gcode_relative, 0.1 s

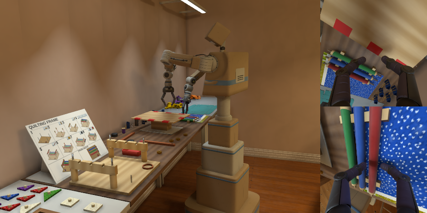R 417 -122 58, -5 42 -91, 11 -90 -42, 33, tips 0 -25 146, 0 25 147. L 419 131 181, -2 3 -100, 76 65 1, 37, tips 0 27 146, 0 -27 146. Base. Camera -734 1882 548, 57 -80 -18, -82 -57 -3

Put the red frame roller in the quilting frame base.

T1 G91 G1 X0.4 Y3.3 Z-5.9 A0.4 B0.7 C0.0 S32.9
T2 G91 G1 X0.0 Y0.0 Z0.0 A0.0 B0.0 C0.0 S37.3
